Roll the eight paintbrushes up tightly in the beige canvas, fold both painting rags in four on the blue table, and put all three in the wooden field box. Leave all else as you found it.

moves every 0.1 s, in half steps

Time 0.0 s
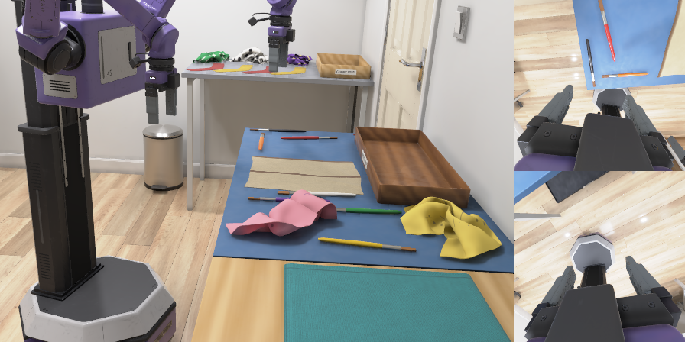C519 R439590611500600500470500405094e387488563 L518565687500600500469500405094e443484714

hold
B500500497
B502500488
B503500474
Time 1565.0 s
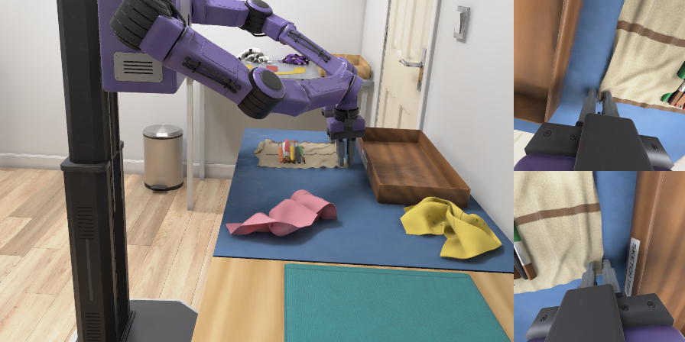C519 R565618612509599505599490511016e503557549 L565618664499600495401499489016e499526703

hold
hold
hold
hold
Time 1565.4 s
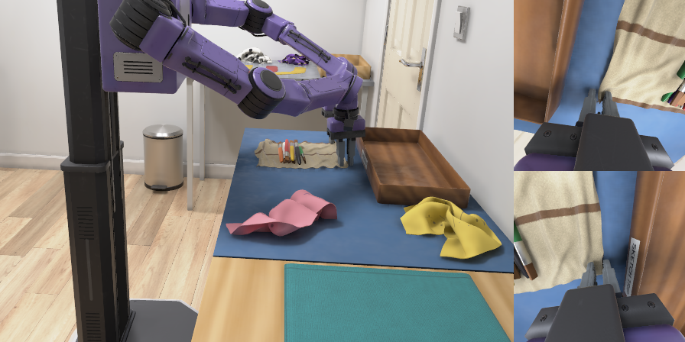C519 R565618612509599505599490511016e503557549 L565618664499600495401499489016e499526703

hold
hold
hold
hold
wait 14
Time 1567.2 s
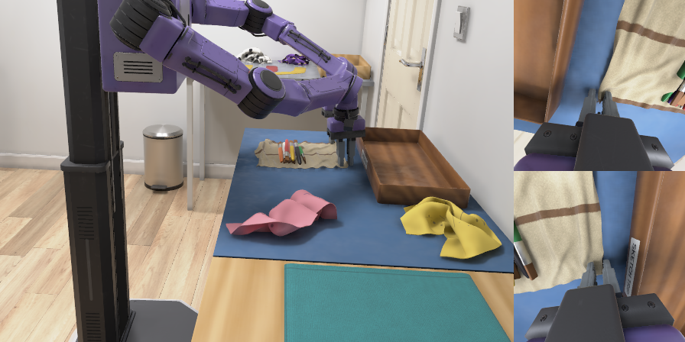C519 R565618612509599505599490511016e503557549 L565618664499600495401499489016e499526703

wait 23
R499498498 L500498500
R499494498 L500496500
R497488497e499504498 L498490501498500501500
R496480498501502502500e499504496 L495482504497502503500
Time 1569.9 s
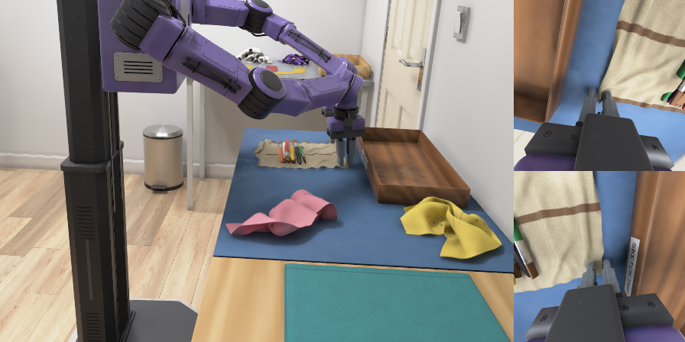C519 R565617612509599505599490511016e503557548 L565617664499600495401499489016e499526703

R489474496500504503500e496506490 L491476505495504504500
R482470494500506503500 L484472506495504507500
R475470493500506503503 L477472507494504508500
R468474491500506503500 L470476508494504508500e481496524
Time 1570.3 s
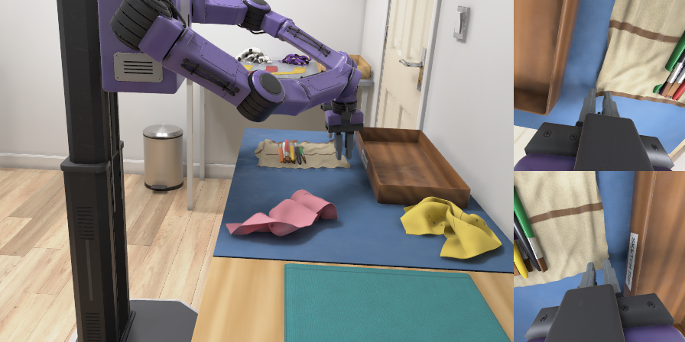C519 R563612611508600505599492508019e502558546 L563613665496600492401495491016e497524705

R464478492501504504500 L465482509495506507497
R461482492501504504500 L461488507495506507497
R459486493501504504500 L460490506495504507500
R458490491500504503500e490516477 L459494504495504507500
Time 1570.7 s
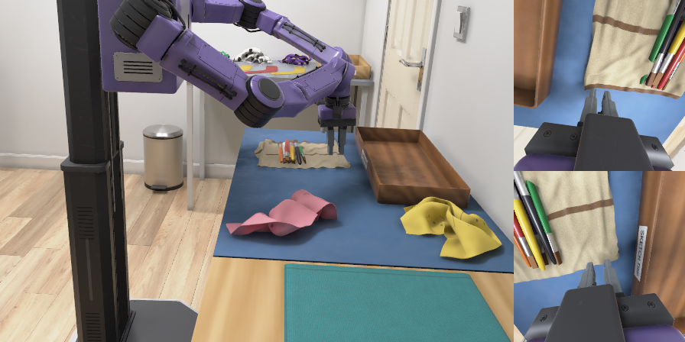C519 R556609610507600505600493505019e501560540 L557610667492599489401491494013e493524710

R458492491498504504500e487518479 L459498504495504507496
R457494493498504504500 L459502501495504507500
R457496493500504503500 L459506501495504507500
R457498493500504503500 L459508501495504507500
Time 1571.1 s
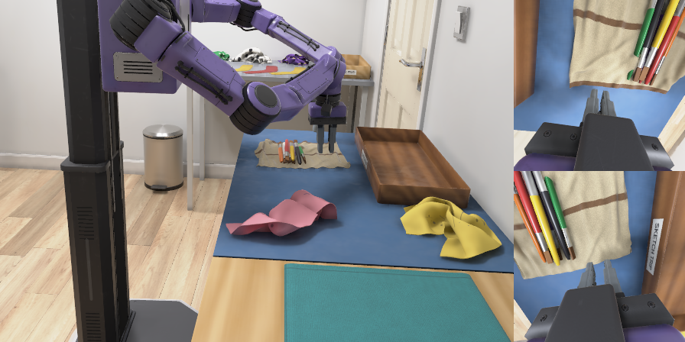C519 R549607608505600505600495503019e500563537 L550610667488598486401488497009e490523713

R457500493501504504503 L460510500495504507497
R457502493501504504500e487514482 L462512499494504508500
R457504493501504504500e486516483 L462516499494504508500
R458508494500506506500e486516483 L463520497494506508500
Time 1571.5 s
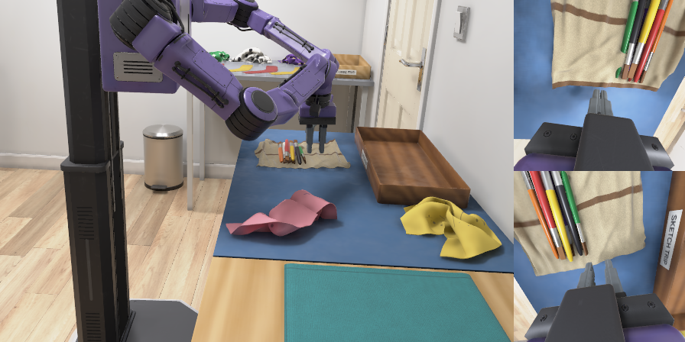C519 R543607607504600505600496501022e498565533 L544612667485597484401484499001e487524715

R461510494500506506500e488514484 L469522495494506508500
R466512495498506504500e489512488 L476522494494506505500
R475514495500506503500 L486520493494504505500
R485514498 L492516494
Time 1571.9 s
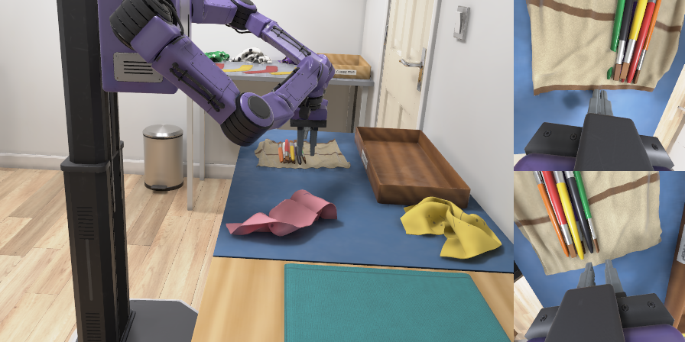C519 R536610606501600505600499497022e496567530 L539616666480596481402480504001e486526716

L496510495
R499504498501502502500
L500502500
hold
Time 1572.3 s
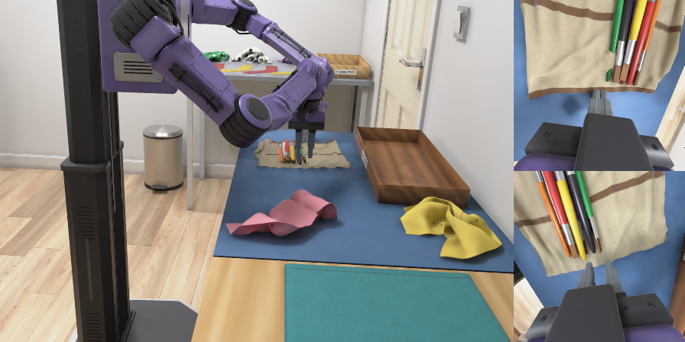C519 R535611606501600506600500495022e495568530 L539617665479596480402479504001e487526716

R500500500
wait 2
R501500502
R502500506497498500500 L502498499502500499500
R506500510497496500500 L503498497505502496500
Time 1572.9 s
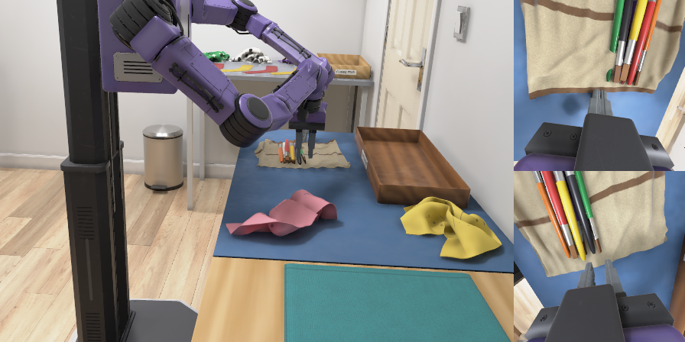C519 R535611606501600505600500496022e495568530 L539617665479596480402480504001e487526715

R507500515497496500497 L506498498509502492500
R510502518497494500500 L506498498511502491500
R510504518497494500500 L507498496511502488500
R510504518497494500500 L506498495511502488500
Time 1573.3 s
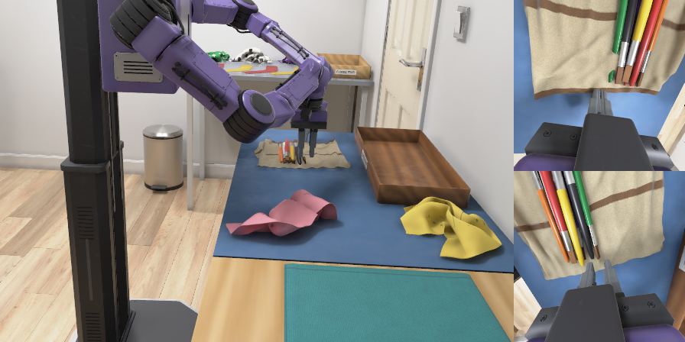C519 R537611609500600503600500499019e497566534 L540617665484598486401485504001e487525715

R510504515497494500500 L506500495512502487500
R509504513497494500500 L505500496514502488500e502498499
R506506510497494500497 L505500496512502487500
R502508509497494500500 L503500495511500488500
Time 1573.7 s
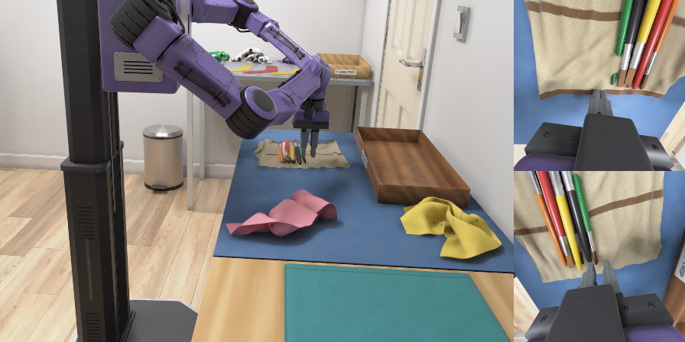C519 R538612611500600502600500502016e498565537 L541617664491599493401491504001e487524715

R501510507497496500500e496504514 L503500495509500489500
R501514504e495506512 L503502495508500491500
R500518503e494508508 L503504495506502492500
R501518502e494506505 L502506496506500492500
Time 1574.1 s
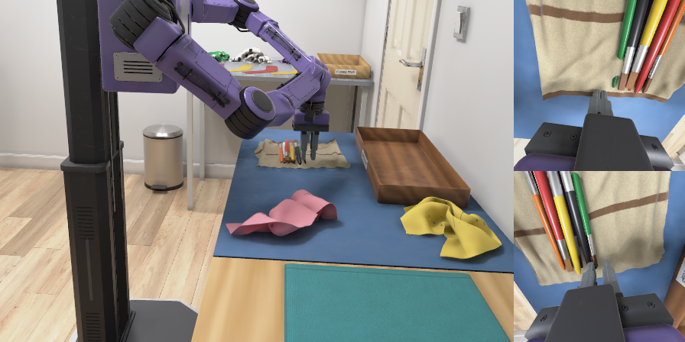C519 R539615612500600500600500504016e497566539 L541618663497600498400497504001e488524715

R500516503 L502506496505500493500
R504514502 L500506497
R507514499 L499506498
R510514499 L500504500502500499500
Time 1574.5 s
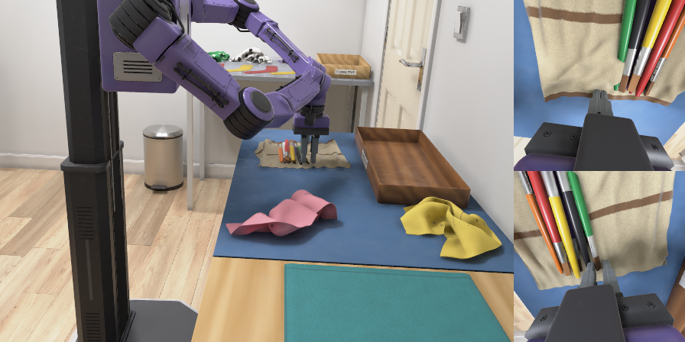C519 R539617613500600500600500504016e497566540 L541619663499600500400499504001e488524714

L501504502
hold
R502500499
hold
